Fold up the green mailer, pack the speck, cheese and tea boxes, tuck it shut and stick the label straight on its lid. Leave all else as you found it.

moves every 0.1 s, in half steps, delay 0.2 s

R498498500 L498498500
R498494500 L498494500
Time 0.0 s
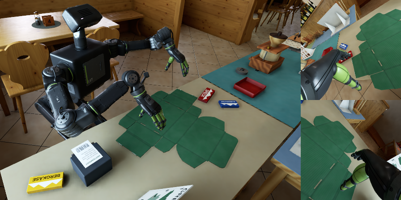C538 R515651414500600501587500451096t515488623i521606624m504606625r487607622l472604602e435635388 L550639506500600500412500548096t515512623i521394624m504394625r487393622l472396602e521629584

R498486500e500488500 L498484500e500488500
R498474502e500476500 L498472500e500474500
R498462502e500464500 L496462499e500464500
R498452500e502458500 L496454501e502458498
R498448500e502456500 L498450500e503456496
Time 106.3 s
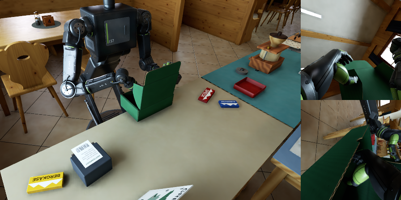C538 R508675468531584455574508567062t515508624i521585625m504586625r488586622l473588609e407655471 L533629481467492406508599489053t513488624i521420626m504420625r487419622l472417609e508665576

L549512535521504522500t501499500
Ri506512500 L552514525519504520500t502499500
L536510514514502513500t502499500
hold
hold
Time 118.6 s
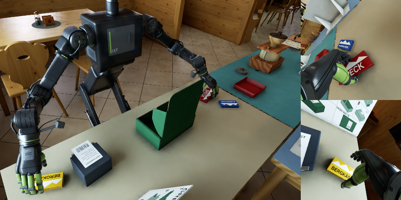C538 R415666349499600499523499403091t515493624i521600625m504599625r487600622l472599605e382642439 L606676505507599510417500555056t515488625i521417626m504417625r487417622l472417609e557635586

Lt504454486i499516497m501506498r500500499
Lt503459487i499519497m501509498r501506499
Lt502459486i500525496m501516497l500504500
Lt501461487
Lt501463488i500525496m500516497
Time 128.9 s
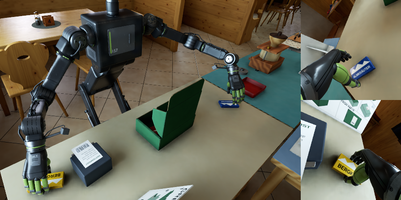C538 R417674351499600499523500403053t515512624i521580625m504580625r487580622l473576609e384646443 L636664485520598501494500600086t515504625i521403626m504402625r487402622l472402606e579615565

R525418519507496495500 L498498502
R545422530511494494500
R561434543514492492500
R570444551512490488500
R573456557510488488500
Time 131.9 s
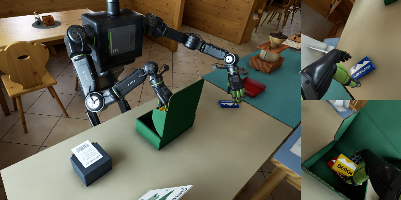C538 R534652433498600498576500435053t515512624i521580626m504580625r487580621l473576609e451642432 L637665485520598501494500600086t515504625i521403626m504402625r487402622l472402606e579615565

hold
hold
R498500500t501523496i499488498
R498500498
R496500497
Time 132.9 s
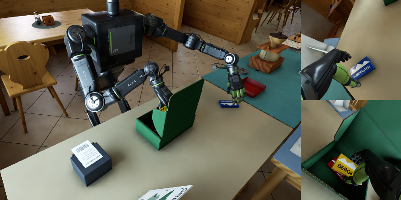C538 R534653432499600499576500435053t515512624i521580625m504580625r488580621l473576609e451642431 L636664485520598501494500600086t515504625i521403626m504402625r487402622l472402606e579615565

R503558492e478500488
R501568494e478510500
R498564500
R498548500
R498534502t501519497i500490499m500495499r500497500
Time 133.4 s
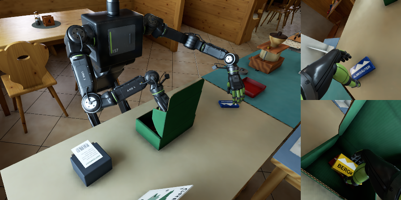C538 R535665431499600499576500435053t515512624i521580625m504580625r488580622l473576609e447643430 L636664485520598501494500600086t515504625i521403626m504402625r487402622l472402606e579615565

R498518502t500506500i500497500m500498500r500499500
Rt500499500i500501500m500501500r500501500l500501500
Rt500497500i500503500m500503500r500504500l500504500
Rt500496500i500505500m500505500r500506500l500506500
Rt500491500i500510500m500509500r500509500l500512500
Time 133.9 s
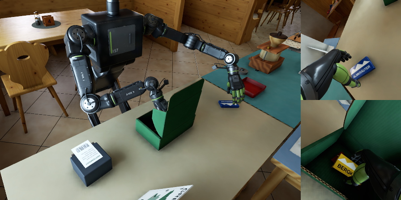C538 R535672431499600499576500435055t515511625i521581626m504581626r488580622l473576609e444646432 L636664485520598501494500600086t515504625i521403626m504402625r487402622l472402606e579615565

Rt500493500i500507500m500507500
Rt500497500
Rl500503499
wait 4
R496496499 L496496499
L496494499
hold
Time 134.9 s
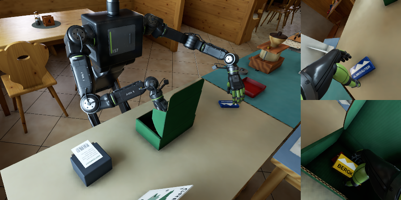C538 R535672431499600499576500435071t515503625i521590626m504590625r488590622l473591609e444646432 L636664485520598501494500600086t515504625i521403626m504402625r487402622l472402606e579615565

hold
hold
R498454502 L494532499t500496500i500504500m500505500r500504500l500503501
R496408501e530468479 L492564499e494520491
R491390505e532448459 L492560499t500496500i500504500m500505500r500504500l500504502
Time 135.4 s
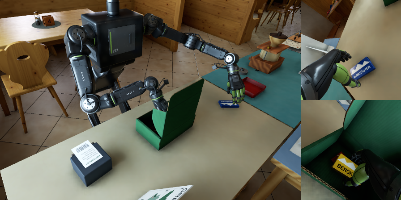C538 R534671431499600499576500435071t515503625i521590626m504590625r488590622l473591609e444646432 L636664485520598501494500600086t515504625i521403626m504403625r487402622l472402606e579615565

R479396506500498500500e522448457 L496532499t500496500i500504500m500505500r500504500l500507503
R450412497500488498500 L496512499t500496500i500504500m500505500r500504500
R423428489501478494500 Lt500491500i500504500m500505500r500504500l500504501
R404446481501472492500 Lt500496500i500504500m500505500r500504500l500504500
R398460478499470492500 Lt500496500i500504500m500505500r500505500l500503500
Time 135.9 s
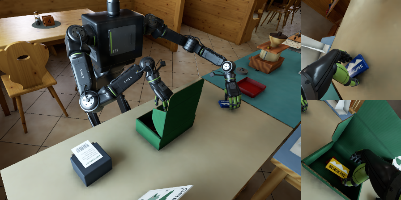C538 R527644431501600498579498439071t515504625i521590626m504590625r488590622l473591609e448636423 L636676485520598501494500600071t515497625i521410626m504411625r487409622l472411609e577619564

R395470473500468490500 Lt500497500i500504500m500505500r500505500l500500499
R401478476502468490500 Li500504500m500504500r500505500
R435488487501480494500 Lt500497500i500504500r500504500l499497498
Lt499500500i501500500m500501500l499499498
Lt500489499i500505499m500503499
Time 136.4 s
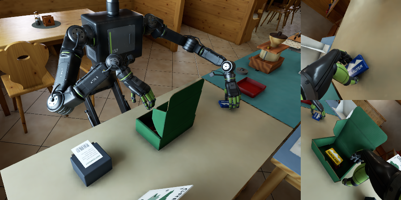C538 R504636426510599499592490462071t515504625i521590626m504590625r488590622l473591609e417633416 L635676485520598501494500600059t515491625i521416626m504418625r487416622l474417611e577619564

Lt500496500i500504500m500505500r500505500l499497498
R498498500 Lt500496500i500505500m500505500l500502499
Lt500492499i500504500m500502500r500506500l500506500
Lt502474495i500511498m500505498
Lt503459488i499519496m500509497r500505499
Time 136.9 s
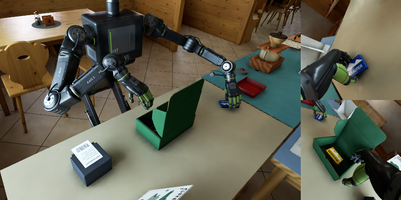C538 R501635425511599500593490464071t515504625i521590626m504590625r488590622l473591609e413633416 L635676485520598501494500600052t515488625i521420625m504421626r487422622l473417609e577619564

Lt503458486i499521496m501511497r500507499
Lt503458486i500524495m501514497l500502500
Lr501507499l500503500
Lt502462487i500523495l500502500
Lt500467491i499520497m500512498r501505499
Lt499473493i499516497m500509498r500504499
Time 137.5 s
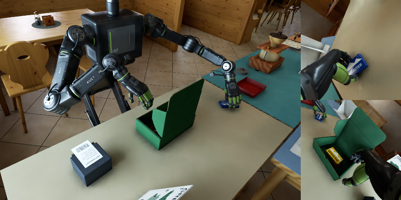C538 R501635425511599500593490464071t515504625i521590626m504590625r488590622l473591609e413633416 L635676485520598501494500600048t517483624i521420625m504421625r487424622l473424609e577619564

Lt499478495i499514498m500508498r500502500
Lt498482497i500511499m500507499
L498494502t498485498i500510499r501501500
L498468502t499483497i500511499
L494440499t500477495i500512498m501508498
L477432494498502502500t502471494i500515498m501509498r500502500
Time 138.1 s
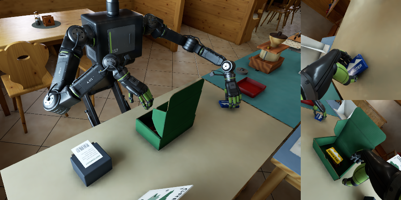C538 R501635425511599500593490464071t515504625i521590626m504590625r488590622l473591609e413633416 L635675485520598501495500600049t514485624i521421625m504421626r488425621l473425609e577619564

L451444489497504504500t502467492i499518497m500511497
L424462483497506506500t503465491i499519497r500503500
L403478477495506505500t503466491
L395484475495506505500t502468491i500518497
L395484475493502505500t502470492i500517497
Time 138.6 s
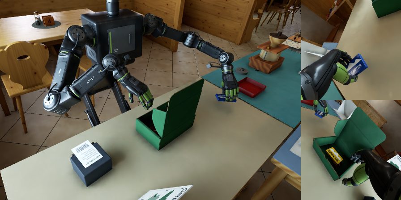C538 R501635425511599500593490464071t515504625i521590626m504590625r488590622l473591609e413633416 L626662482518598499497502600048t515484624i521421625m504421626r488425621l473425609e578614570

L394482479491498503500t501472493i500516497m501510497
L391478483490496498500t501474494
L391476485489492496500t501476495i500514498m501509498r500502500
L391478485489490496500t501477495
L391478485489488496500i499513498m500508498
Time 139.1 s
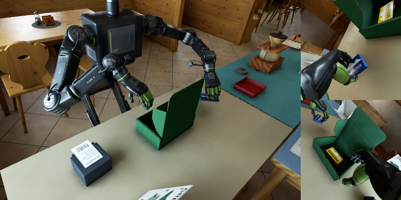C538 R501635425511599500593490464071t515504625i521590626m504590625r488590622l473591609e413633416 L594657475517598491497510599048t515484624i521421625m504421625r488425622l473425609e576612578

L392480481489486496500
L393480475489486496500
L396482470490486496500t501474495i500515498m500510498e486568439
L399486460492484497500t502472494i500516498r500503500e479580413
L405488449494484497500t502472493m500510497e469584387
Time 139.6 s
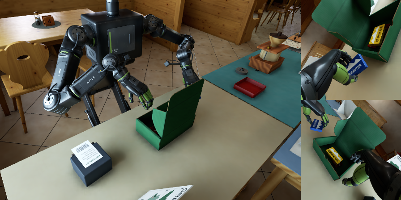C538 R501635425511599500593490464071t515504625i521590626m504590625r488590622l473591609e413633416 L565652470523596483486521597049t515484624i521421625m504420626r488425622l473425609e573621575

L412492434500486500500
L422496421508488501500
L434498413515488505500
L441500406521486506500
L451504400527486509500e447484351
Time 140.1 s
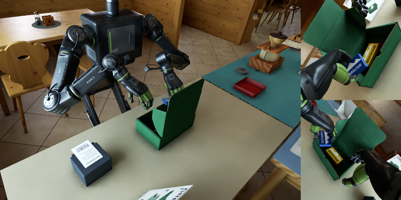C538 R501635425511599500593490464071t515504625i521590626m504590625r488590622l473591609e413633416 L542651452525596487472520594048t516484624i521420626m504420625r487425622l473425609e564640543

L460506404527488509500t500473494e464456372
L478502441515494507500e485462426
L493498483504498503500
Lt500475495i500515498
hold
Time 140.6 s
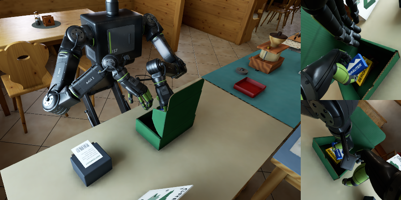C538 R501635425511599500593490464071t515504625i521590626m504590625r488590622l473591609e413632416 L532652431519598508462500593048t515484624i521420626m504420625r487425622l473425609e553635509

R500498502
Lt500476495i499513498m501508498
L502500502
R502500502 L504500503t501474495i499514498m501509498
Lt501472493i500515497
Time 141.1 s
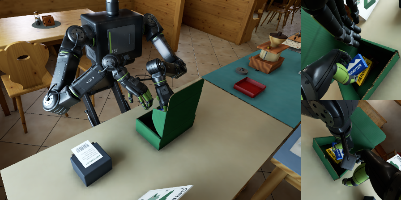C538 R501635425511599500593490464071t515504625i521590626m504590625r488590622l473591609e413633416 L532652431519598508462500593049t515485624i521421626m504421625r487425622l473425609e553635508

Lt501471493i500516497m500510498
hold
Lt501470492r500503499
L502516500
L507552497
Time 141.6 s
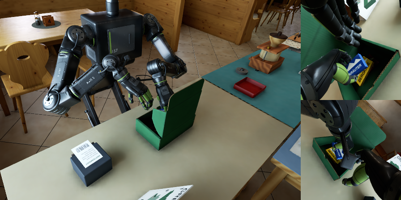C538 R501635425511599500593490464071t515504625i521590626m504590625r488590622l473591609e413633416 L533653431519598508462500593048t515484624i521421625m504421625r488425622l473425609e553636509

L509570497t501472493r500503500
L504560499
L500536502t500486498i500508499m500505499r500501500
L499514504t500499500i500500501m500501500r500500499
Lt500502500i500498500m500498500r500498500l500498500
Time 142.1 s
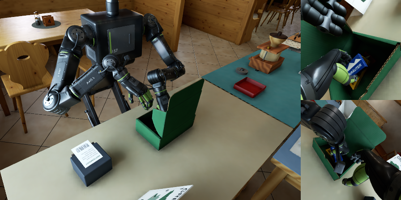C538 R501635425511599500593490464071t515504625i521590626m504590625r488590622l473591609e413633416 L534666430519598508462500593048t515484624i521421625m504421626r487425622l473425609e552640513

Lt500504500i500496500m500496500r500495500l500495500
Lt500510500i500491500m500490500r500489501l500488500
Li500491500m500490500r500487501l500488500
L500498502t500505500i500496500m500495500r500488500
Li500501500m500501500r500496500
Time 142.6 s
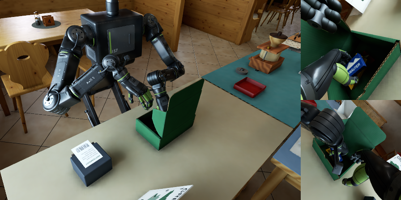C538 R501635425511599500593490464071t515504625i521590626m504590625r488590622l473591609e413633416 L534667431519598508462500593064t515492624i521413626m504413626r487417622l472415609e552641514

Lt500499500
Lr500502500
hold
Lm500501499
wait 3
R499496504
hold
R501496504
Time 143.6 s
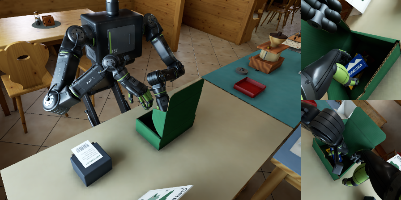C538 R501635425511599500593490464071t515504625i521590626m504590625r488590622l473591609e413633416 L534667430519598508462500593067t515494624i521412626m504413625r487412622l472411609e552641514

R501498504
hold
L500490502
L499450504
L498410510t500494500i500503499m500506500r500506500l500504500
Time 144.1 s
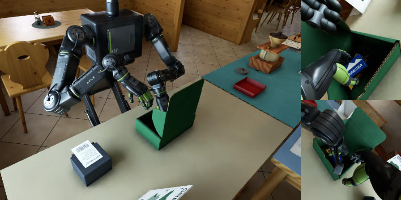C538 R501635425511599500593490464071t515504625i521590626m504590625r488590622l473591609e414633416 L534667431519598508462500593067t515494624i521412626m504413625r487412622l472411609e552641514

L503404531498506502500t500488500i500509499m500512500r500512500l500511500e527470495
L508418556493514503500i500510500r500511500l500510500e542478528
L524440581487520504500t500496500i500502500m500501500r500505500l500504500
L538460598483526505500t501484497i500509499m500503499r500503500l500502500
L547470604481528507500t500498500i500503500m500501500
